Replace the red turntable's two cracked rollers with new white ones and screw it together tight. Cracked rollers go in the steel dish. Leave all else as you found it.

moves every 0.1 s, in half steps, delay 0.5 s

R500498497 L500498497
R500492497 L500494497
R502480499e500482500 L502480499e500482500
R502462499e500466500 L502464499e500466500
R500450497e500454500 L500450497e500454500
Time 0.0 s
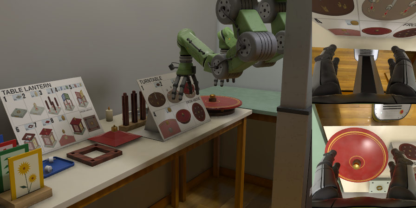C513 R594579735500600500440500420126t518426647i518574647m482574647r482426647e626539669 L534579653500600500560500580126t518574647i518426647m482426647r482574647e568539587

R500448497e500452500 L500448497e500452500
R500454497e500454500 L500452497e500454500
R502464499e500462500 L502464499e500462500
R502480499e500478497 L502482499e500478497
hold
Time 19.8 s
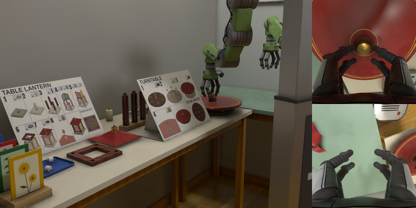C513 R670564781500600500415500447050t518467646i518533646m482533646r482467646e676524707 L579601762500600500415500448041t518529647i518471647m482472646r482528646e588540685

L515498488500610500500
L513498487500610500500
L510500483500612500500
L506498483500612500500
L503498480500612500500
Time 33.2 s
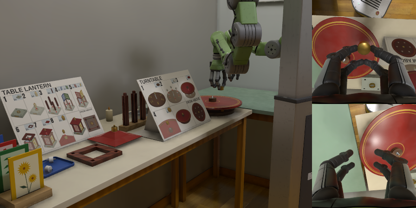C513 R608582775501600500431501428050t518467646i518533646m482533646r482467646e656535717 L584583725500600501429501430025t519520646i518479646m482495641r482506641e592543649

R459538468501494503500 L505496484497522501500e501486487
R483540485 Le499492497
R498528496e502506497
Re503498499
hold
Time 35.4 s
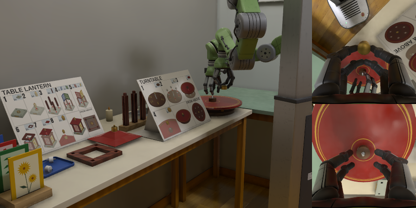C513 R581597757500600500440500420050t518467646i518533646m482533646r482467646e646538714 L587579711500600500401500486025t519520646i518479646m482495641r482506641e593537637

R503516499
hold
R501498498
hold
hold
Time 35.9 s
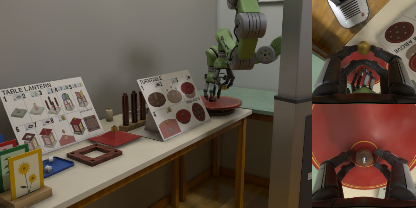C513 R582606758500600500440500420050t518467646i518533646m482533646r482467646e646540715 L587579711500600500401500486025t519520646i518479646m482495641r482506641e593537637

hold
Rt500505500i500496500m500496500r500504500
hold
Rt500505500i500496500m500496500r500504500
Rt500505500i500496500m500496500r500504500
Rt500505500i500496500m500496500r500504500
Rt500505500i500496500m500496500r500504500
Rt500505500i500496500m500496500r500504500
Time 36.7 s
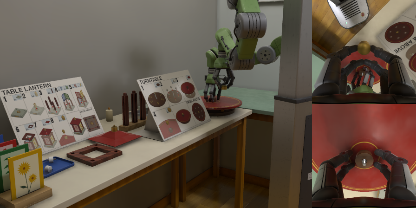C513 R582607758500600500440500420046t518470646i518531646m482531646r482469646e646540715 L587579711500600500401500486025t519520646i518479646m482495641r482506641e593537637

Rt500505500i500496500m500496500r500504500
Rt500505500i500496500m500496500r500504500
Rt500499500i500496500m500496500r500504500
Rt500499500i500496501m500501501r500504501
Ri500501500m500501500r500501500
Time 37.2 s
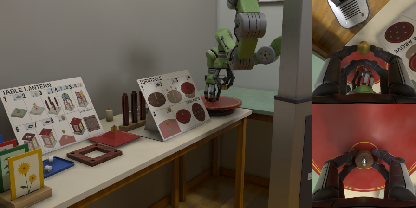C513 R582607758500600500440500420032t518478646i518525646m482525646r482474646e646540715 L587579711500600500401500486025t519520646i518479646m482495641r482506641e593537637

Rt500515494i500483493m500481493r500518493
Rt500528487i500464481m500462481r500536481
Rt500535480i500453469m500453469r500546469
Rt499532481i500455470m500454470
Ri500456471
Rt498530482
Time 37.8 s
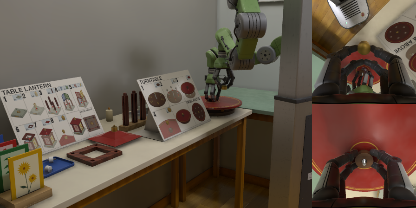C513 R582607758500600500440500420026t518479647i518521647m482524647r482479647e646540715 L587579711500600500401500486025t519520646i518479646m482495641r482506641e593537637

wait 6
R501474498
R501452498
R500438500
R504432500
R512434507
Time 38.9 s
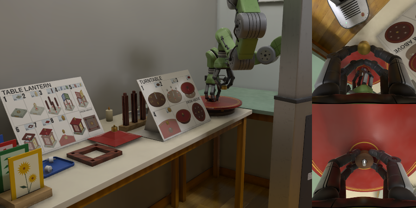C513 R582607758500600500440500420017t520485645i518518645m482520645r482482645e646540714 L587579711500600500401500486025t519520646i518479646m482495641r482506641e593537637

R522442518 L501504498
R546460536 L502524501
R568474554 L502546501
R582484562 L502562504
R587486565 L502570504
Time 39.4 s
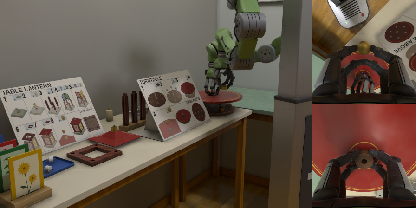C513 R582597758500600500440500420017t520485645i518518645m482519645r482482645e647538714 L587579711500600500401500486025t519520646i518479646m482495641r482506641e593537637

R588488566 L501572503
R588488566 L502572501
R588488563t497530482i501456471m501455470r501544470 L501572503
R588488563i501456471m501455470r501544470e521488523 L501572503
R587488565i501456471m501455470r501544470e521484527 L500564500503500499500
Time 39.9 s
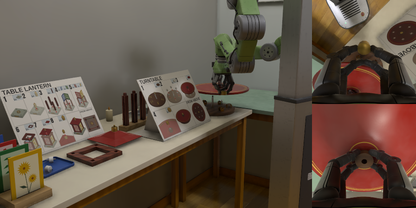C513 R595588768500600500440500420017t520485645i518518645m482519645r482482645e652537716 L587589712500600499401500486025t519520646i518479646m482495641r482506641e593542637

R587488565501500498500i501456470m501455470r501544470e519482530 L500552500
R588488563i502456470m502455470r502544470 L500528500
R588486563i502456471m502455470r502544470
R588488563i502456471m502455471r502544471
R588486563i502456471m502455470r502544470
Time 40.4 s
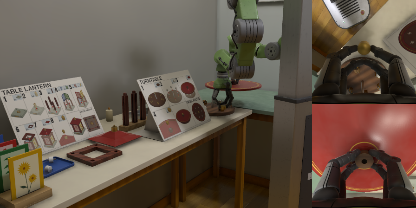C513 R621587788499600500440500420017t520485645i518518645m482519645r482482645e661535722 L587611713500600499401500486025t519520646i518479646m482495641r482506641e593548637

R584486561i502456471m502455471r502544471
R579488555i502456471m502455471r502544471
R563488546i502456471m502455470r502544470
R546488533i502456471m502455470r502544470
R524490515i502456470m502455470r502544470
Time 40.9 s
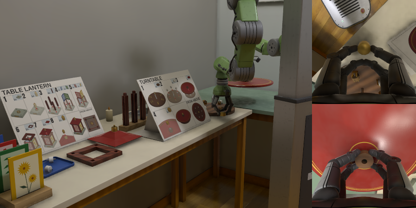C513 R645586806500600500440500420017t520485645i518518645m482519645r482482645e667531733 L587616714500600500401500486025t519520646i518479646m482495641r482506641e593549637

Ri502456471m502455471r502544471
Ri502456471m502455471r502544471
Ri502456471m502455470r502544470
Ri502456471m502455470r502544470
Ri502456471m502455470r502544470
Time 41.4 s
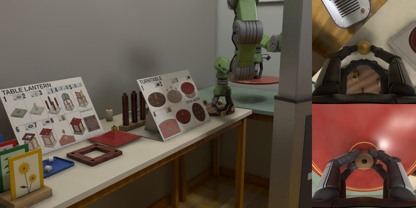C513 R661584818500600500440500420017t520485645i518518645m482519645r482482645e671527741 L587616714500600500401500486025t519520646i518479646m482495641r482506641e593549636

R499494497i502456471m502455470r502544470 L499498497
R498494496i502456471m502455470r502544470 L498498496
R496494495i502456471m502455470r502544470
Ri502456471m502455470r502544470
Ri502456471m502455470r502544470
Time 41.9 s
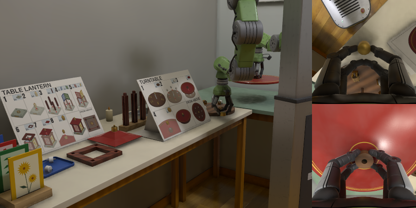C513 R662584818500600500440500420017t520485645i518518645m482519645r482482645e671527742 L587616714500600500401500486025t519520646i518479646m482495641r482506641e593549636

Ri502456471m502455470r502544470
Ri503456471m502455470r503544470 L499506497
Ri503456471m503455470r503544470 L501520498
Ri503456471m503455470r503544470 L503528499
Ri503456471m503455470r503544470 L501526498
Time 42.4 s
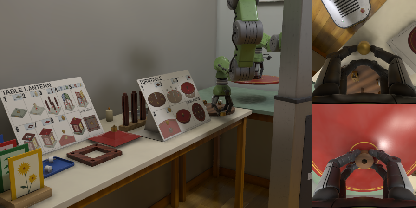C513 R662585818500600500440500420017t520485645i518518645m482519645r482482645e671527741 L587616714500600500401500486025t519520646i518479646m482495641r482506641e593549636

Ri503456471m503455470r503544470 L499518497
Ri503456471m503455470r503544470 L499508497
Ri503456471m503455470r503544471
Ri503456471m503455470r503544471
Ri503456471m503455470r503544470
Ri503456471m503455470r503544470 Lt500490497i500515495m500506498r500494498
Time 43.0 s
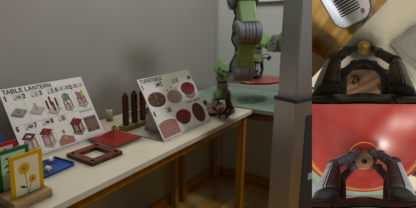C513 R662585819500600500440500420017t520485645i518518645m482519645r482482645e671527741 L587621714500600500401500486025t519520646i518479646m482495641r482506641e593550637

Ri503456471m503455470r503544470 Lt500499500i500501500m500501500r500499500
Rt497530483i503456471m503455470r503544471 Lt500501500i500499500m500499500r500501500
Ri503456471m503455470r503544471 Lt500501500i500499500m500499500r500501500
Ri503456471m503455470r503544471 Lt500502500i500499500m500498500r500502500
Ri503456471m503455470r503544471 Lt500502500i500498500m500498500r500502500
Ri503456471m503455470r503544471 Lt500507499i500493499m500486502r500513502
Ri503456471m503455470r503544471 Lt500505500i500494500m500484504r500516504
Ri503456471m503455470r503544471 Li500497500m500485504r500515504
Ri503456471m503455470r503544471 Lm500491502r500509502
Ri503456471m503455470r503544471 Lm500495501r500505501
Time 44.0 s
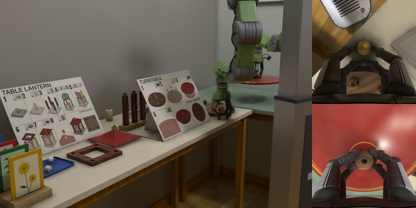C513 R662585818500600500440500420017t520485645i518518645m482520645r482482645e671527741 L587622714500600500401500486030t519523647i518477647m482492642r482508642e593550637

Ri503456471m503455470r503544471 Lm500497501
Ri503456471m503455470r503544471
Ri504456471m503455470r504544471
Ri504456471m504455470r504544471 Lr500501500
Ri504456471m504455470r504544471 L499486497t500497499i500503499m500503499r500497499
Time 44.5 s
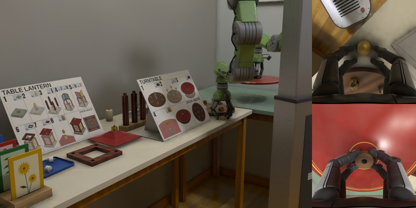C513 R662585818500600500440500420017t520485645i518518645m482520645r482482645e671527741 L587622714500600500401500486041t519529647i518472647m482474646r482526646e593550637

Ri504456471m504455470r504544471 L499462497t500491498i500513497m500513497r500488497
Ri504456471m504455470r504544471 L500440504500498500500t500497499i500504499m500504499r500496499
Ri504456471m504455470r504544471 L500426519500494500500t500501501i500498501m500498501r500502501
Ri504456471m504455470r504544471 L500428545500486500500r500506502
Ri504456471m504455470r504544471 L503440575500478500500m500496501
Ri504456471m504455470r504544471 L504456589500474500500
Ri504456471m504455470r504544471 L504470589500476500500
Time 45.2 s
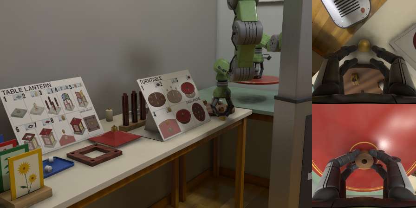C513 R662585818500600500440500420017t520485645i518518645m482520645r482482645e671527741 L587617714500600500401500486028t519523646i518478645m482479645r482521645e593550637

Ri504456471m504455470r504544471 L503492568500480500500
Ri504456471m504455470r504544471 L501518536500488500500
Ri504456471m504455470r504544471 L501528510
Ri504456471m504455470r504544471
Ri504456471m504455470r504544471
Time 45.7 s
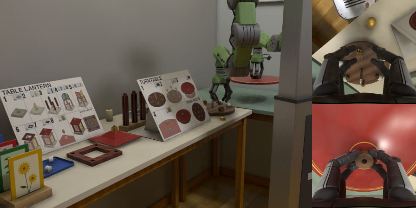C513 R662585819500600500440500420017t520485645i518518645m482520645r482482645e671527741 L588601734500600500405500468036t519526647i518474647m482474647r482526647e592547657

Ri504456471m504455470r504544471
Ri504456471m504455470r504544471
Ri504456471m504455470r504544471
Ri504456471m504455470r504544471
Ri504456471m504455469r504544470
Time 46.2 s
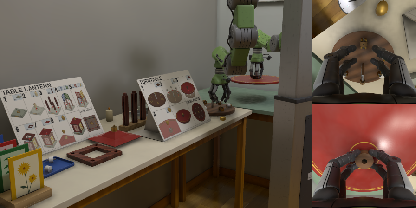C513 R662584818500600500440500420017t520485645i518518645m482520645r482482645e671527741 L589605739500600500407500463036t519526647i518474647m482474647r482526647e592547662

Ri504456471m504455469r504544470
Ri504456471m504455469r504544470
Ri504456471m504455469r504544470
Ri505456471m504455469r504544470 L499500497
Ri505456471m504455469r505544470 L499502497
Ri505456471m504455469r505544470 L500514500
Ri505456471m505455469r505544470 L502526501
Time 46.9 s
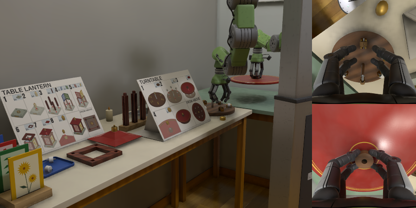C513 R662584818500600500440500420017t520485645i518518645m482520645r482482645e671527741 L589605739500600500407500463036t519526647i518474647m482474647r482526647e592547662

Ri505456471m505455469r505544470 L500534500
Ri505456471m505455469r505544470 L500534500
Ri505456471m505455469r505544470 L499530497
Rt496530482i505456471m505455469r505544470 L500524496
Ri505456471m505455469r505544470 L500514496
Rt497530483i505456471m505455469r505544470
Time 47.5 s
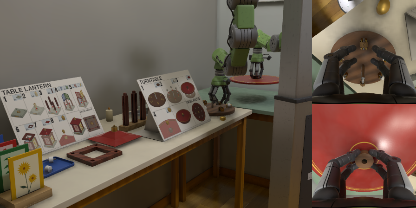C513 R662585818500600500440500420017t520485645i518518645m482520645r482482645e671527741 L589609740500600500407500463036t519526647i518474647m482474647r482526647e592548662

Ri505456471m505454469r505544470
Ri505456471m505454469r505544470
Ri505456471m505454469r505544470 Lt500496500i500503500m500503500r500497500
Ri505456471m505454469r505544470 Lt500491500i500508500m500508500r500492500
Ri505456471m505454469r505544470 Lt500487500i500512500m500512500r500488500
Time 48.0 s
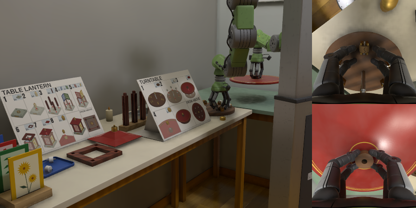C513 R662585818500600500440500420017t519485645i518518645m482520645r482482645e671527741 L589616740500600500407500463036t519526647i518474647m482474647r482526647e592549663

Ri505456471m505454469r505544470 Lt500494500i500511500m500511500r500489500
Ri505456471m505454469r505544470 Lt499499499i500502500m500505500r500495500
Ri505456471m505454469r505544470 Lt499495498i500505498m500502499r500498499
Ri505456471m505454469r505544470 Lt500489497i500511496m500507497r500493497
Ri505456471m505454469r505544470 L499500497t500485495i500517493m500513494r500487494
Ri505456471m505454469r505544470 Lt500485494i500519492m500513494r500487494
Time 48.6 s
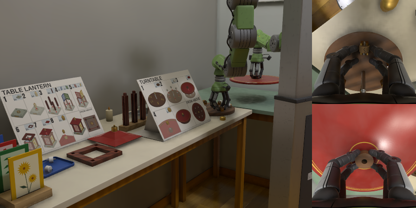C513 R662585818500600500440500420017t519485645i518518645m482520645r482482645e671527741 L589616740500600500407500463020t519517648i518481647m482483647r482517647e592549662

Rt497530483i505456471m505454469r505544470 Lm500508496r500492496
Ri505456471m505454469r505544470 Lm500506497
Ri505456471m505454469r505544470
Ri505456472m505454469r505544471
Ri505456472m505454469r505544471 L499494497
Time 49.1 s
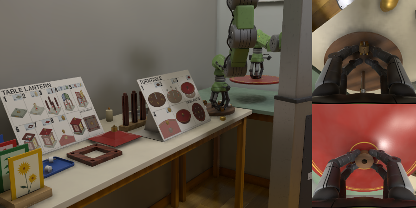C513 R662585818500600500440500420017t519485645i518518645m482520645r482482645e671527741 L589616740500600500407500463018t518516647i518482647m482492644r482508644e592549662

Ri505456472m505454469r505544471 L499472497
Ri505456471m505454469r505544470 L499444497500498500500
Ri505456471m505454469r505544470 L496424500500494500500
R500492496i505456471m505454468r505544470 L490414505500490500500
Ri505456471m505454468r505544470 L480412518500478500500
Ri505456472m505454469r505544471 L467418531498464499500
Ri505456472m505454469r505544471 L453438546498446499500
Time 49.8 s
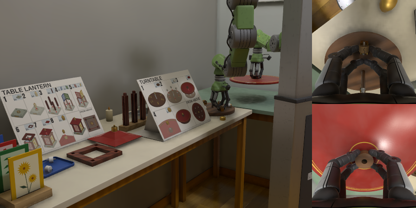C513 R662585819500600500440500420017t519485645i518518645m482520645r482482645e671527741 L589614740500600500407500463018t518516647i518482647m482494643r482506643e592548662

Ri505456471m505454468r505544470 L440458559500432500500
Ri505456471m505454468r505544470 L435480563500426500500
Ri505456471m505454468r505544470 L435496563500424500500
Ri506456471m505454468r505544470 L438508558500424500500
Ri506456471m505454468r505544470 L443514554502426501500i499519493
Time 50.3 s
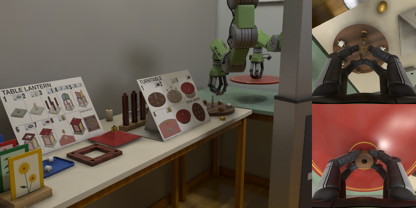C513 R662584818500600500440500420017t519485645i518518645m482520645r482482645e671527741 L583591745500600501417501444018t518516647i518482647m482494643r482506643e590542671

Ri506456471m505454468r505544470 L454524544502426501500i499519493
Ri506456471m505454468r505544470 L465534535502430501500i499519493
Ri506456471m505454468r506544470 L478540517503442502500i499519492
Ri506456471m505454468r506544470 L491538504503458502500t500487495i498519492
Ri506456471m505454468r506544470 L499524497503478499500i498519492
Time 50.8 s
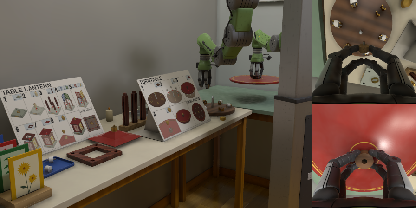C513 R662585819500600500440500420017t519485645i518518645m482520645r482482645e671527741 L567589763501600499472499404018t518516647i518482647m482494643r482506643e582536689

Ri506456471m505454468r506544470 Li498519492
Ri506456471m505454468r506544470 L500500496502500501500i498519492
Ri506456471m505454468r506544470 Li498519492
Ri506456471m506454468r506544470 Li498519492
Ri506456471m506454468r506544470 Li498519492 B501505500
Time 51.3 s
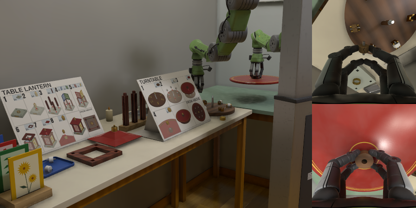C513 R662585819500600500440500420017t519485645i518518645m482520645r482482645e671527741 L560598770500600499524499403018t518516647i518482647m482494643r482506643e579534695

Ri506456471m506454468r506544470 Li498519492 B502514500
Ri506456471m506454468r506544470 Li498519492 B504525500
Ri506457471m506454468r506544470 Li498519492 B505535501
Ri506457471m506454468r506544470 Li498519492 B506544501
Ri506457471m506454468r506544470 Li498519492 B507551501
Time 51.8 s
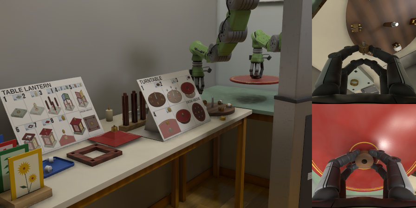C513 R662585818500600500440500420017t519485645i518518645m482520645r482482645e670527741 L560598770500600500525500403018t518516647i518482647m482494643r482506643e579534694

Ri506456471m506454468r506544470 Li498519492 B508557501
Ri506456471m506454468r506544470 Li498519492 B509562501
Ri506456471m506454468r506544470 Li497519492 B510565501
Ri506457471m506454468r506544470 Li497519492 B510566501
Ri506457471m506454468r506544470 Li497519492 B509566501
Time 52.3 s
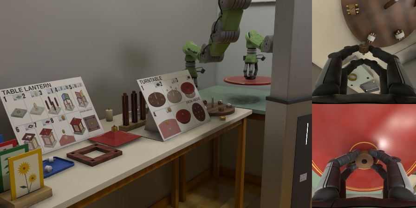C513 R645585812500600500440500420017t519485645i518518645m482520645r482482645e652527733 L544599763500600500525500403018t518516647i518482647m482494643r482506643e560535686

Ri506457471m506454468r506544470 Lt501487495i497519492 B509564501
Ri506456471m506454468r506544470 Li497519492 B509561501
Ri506456471m506454468r506544470 Li497519492 B508556501
Ri506457471m506454468r506544470 Lt500487495i497519492 B507549500
Ri506457471m506454468r506544470 Li497519492 B506541500
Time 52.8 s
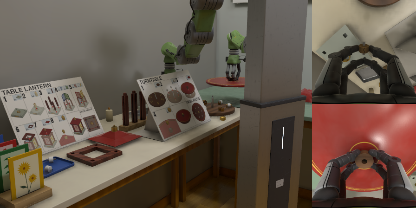C513 R617585799500600500440500420017t519485645i518518645m482520645r482482645e626527722 L516598750500600500525500403018t518516647i518482647m482494643r482506643e535534675

Ri506457471m506454468r506544470 Li497519492 B505532501
Ri506457471m506454468r506544470 Li497519492 B503522501
Ri506457471m506454468r506544470 Li497519492 B501512500
Ri506457471m506454468r506544470 Li497519492
Ri506457471m506454468r506544470 Li497519492
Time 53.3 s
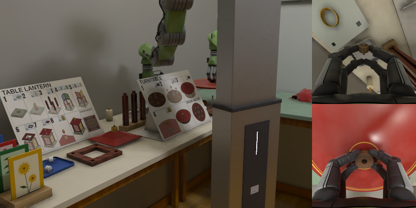C513 R585584785501600500440501420017t519485645i518518645m482520645r482482645e594527708 L484599736500600500525500403018t519516647i518482647m482494643r482506643e502534660

Ri506457471m506454468r506544470 Li497519492
Ri506457471m506454468r506544470 Li497519492
Ri506457471m506454468r506544470 Li497519492
Ri506457471m506454468r506544470 Li497519492
Ri506457471m506454468r506544470 Li497519492
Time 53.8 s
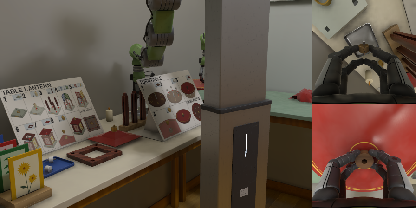C513 R577584782500600500441501420017t519485645i518518645m482520645r482482645e588527705 L476599732500600500525500403018t519516647i518482647m482494643r482506643e497535657

Ri506457471m506454468r506544470 Li497519492
Ri506457471m506454468r506544470 Li497519492
Ri506457471m506454468r506544470 Li497519492
Ri506457471m506454468r506544470 L499502497500496500500i497519492
Ri506457471m506454468r506544470 L496508495500490500500i497519492
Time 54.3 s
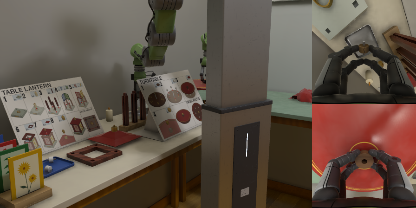C513 R577584782500600500441500420017t519485645i518518645m482520645r482482645e588527705 L477599733500600500525500403018t519516647i518482647m482494643r482506643e497534657

Ri506457471m506454468r506544470 L496516495500482500500i498519492
Ri506457471m506454468r506544470 L496524495501474498500i498519492
Ri506457471m506454468r506544470 L495528497503470499500i498519492
Ri507457471m506454468r506544470 L495530497502468501500i498519492
Ri507457471m506454468r506544470 L498534496500472500500i498519492
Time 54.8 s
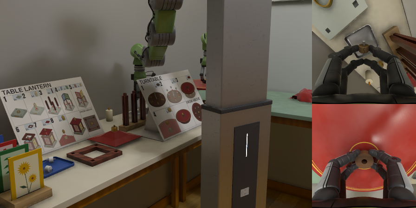C513 R578585782500600500441500420017t519485645i518518645m482520645r482482645e588527705 L477599733500600500527500404018t519516647i518482647m482494643r482506643e497534658

Ri507457471m506454468r506544470 L498538496500480500500i498519492
Ri507457471m506454468r506544470 L498538496502488501500i498519492
Ri507457472m506454468r506544470 L498538496i498519492
Ri507457472m506454468r506544470 L499540494i498519492
Ri507457471m506454468r507544470 L499536497i498519492
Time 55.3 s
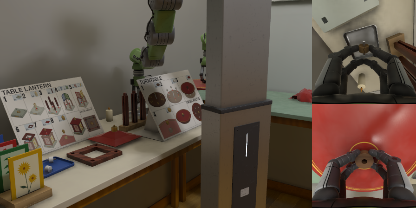C513 R578584782500600500441500420017t519485645i518518645m482520645r482482645e588527705 L476607733500600500551500414018t519516647i518482647m482494643r482506643e496534659

Ri507457471m506454468r507544470 L500526496i498519492
Ri507457472m506454468r507544470 Li498519492
Ri507457472m506454468r507544470 Li498519492
Ri507457472m506454468r507544470 Li498519492
Ri507457472m506454468r507544470 Li498519492
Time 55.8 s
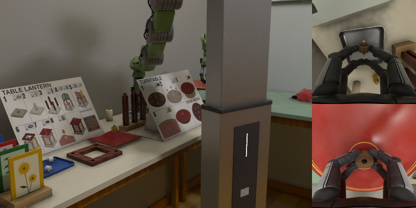C513 R578585782500600500441500420017t519485645i518518645m482520645r482482645e588527705 L475617733500600500557500418018t519516647i518482647m482494643r482506643e495533661

Ri507457472m506454468r507544470 Li498519492
Ri507457472m506454468r507544470 Li498519492
Ri507457472m506454468r507544470 L499496494i498519492
Ri507457472m507454468r507544470 Li498519492
Ri507457472m507454468r507544470 Li498519492
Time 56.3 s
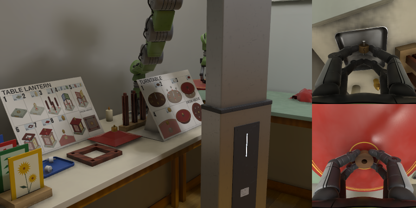C513 R578585782500600500441500420017t519485645i518518645m482520645r482482645e588527705 L476621733500600500557500418018t519516647i518482647m482494643r482506643e495532662

Ri507457472m507454468r507544470 Li498519492
Ri507457472m507454468r507544470 Li498519492
Ri507457472m507454468r507544470 Lt500490496i498515494m500504498r500495498
Ri507457472m507454468r507544470 Lt500497499i499505498m500502499r500498499
Ri507457472m507454468r507544470 Lt500501500i500499500m500499500r500501500
Ri507457472m507454468r507544470 Lt500501500i500499500m500499500
Ri507457472m507454468r507544470 Lt500502500i500499500m500498500r500502500
Ri507457472m507454468r507544470 Lt500502500i500498500m500498500r500503500
Ri507457472m507454468r507544470 Lt500505500i500495500m500492501r500508501
Ri507457472m507454468r507544470 Lt500506499i500494499m500488502r500512502
Ri507457472m507454468r507544470 Li500497500m500488503r500512503
Ri507457472m507454468r507544470 Lt499502499m500491502r500509502
Ri507457472m507454468r507544470
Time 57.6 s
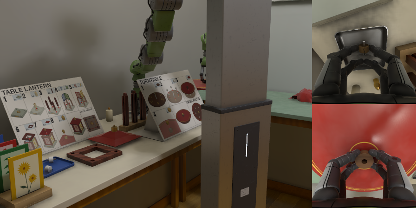C513 R578585782500600500441500420017t519485645i518518645m482520645r482482645e588527705 L475620733500600500557500418023t519519647i518480647m482492643r482508643e495533661

Ri507457472m507454468r507544470 Lm500497501r500503501
Ri507457472m507454468r507544470
Ri507457472m507454468r507544470
Ri507457472m507454468r507544470 Lm500499500
Ri507457472m507454468r507544470 L499494494m500499500r500501500
